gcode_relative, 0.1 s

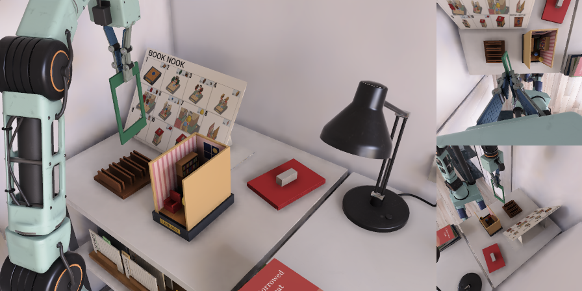R 365 293 382, 0 1 -100, 44 -90 -1, 5. Base. Camera -19 -599 817, 48 67 -57, 80 -60 -3

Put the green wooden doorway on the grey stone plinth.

G91 G1 X-1.3 Y-10.2 Z3.8 A0.1 B0.0 C5.8 S0.0
